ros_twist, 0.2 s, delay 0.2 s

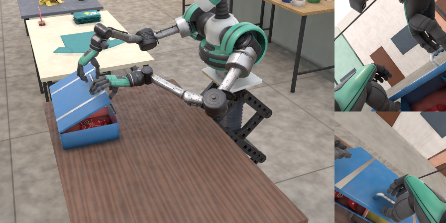R 652 -103 215, -14 -1 -99, 99 -5 -14, 35, tips 15 22 124, 21 72 125, 4 72 125, -12 73 121, -28 75 109. L 655 59 202, 71 -4 -70, -70 3 -71, 65, tips 15 -7 124, 21 -87 126, 4 -86 125, -13 -87 122, -27 -89 109. Base. Camera 930 1539 960, -32 -81 -50, -93 38 -2

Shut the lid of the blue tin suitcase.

right_twist: {linear: {x: 0.000, y: 0.000, z: 0.000}, angular: {x: 0.00, y: 0.00, z: 0.00}}
right_gripper: {position: 0.025}
right_thumb: {thumb_x: 0.000, thumb_y: 0.000, thumb_z: 0.000}
right_index: {index_x: 0.000, index_y: 0.000, index_z: 0.000}
right_middle: {middle_x: 0.000, middle_y: -0.005, middle_z: 0.000}
right_ring: {ring_x: 0.000, ring_y: -0.009, ring_z: 0.000}
right_little: {little_x: 0.000, little_y: -0.005, little_z: 0.000}
left_twist: {linear: {x: 0.000, y: 0.000, z: 0.000}, angular: {x: 0.00, y: 0.00, z: 0.00}}
left_gripper: {position: 0.064}
left_thumb: {thumb_x: 0.000, thumb_y: 0.000, thumb_z: 0.000}
left_index: {index_x: 0.000, index_y: 0.000, index_z: 0.000}
left_middle: {middle_x: 0.000, middle_y: 0.000, middle_z: 0.000}
left_ring: {ring_x: 0.000, ring_y: 0.000, ring_z: 0.000}
left_little: {little_x: 0.000, little_y: 0.000, little_z: 0.000}
cmd_vel: {linear: {x: 0.000, y: 0.000}, angular: {z: 0.00}}
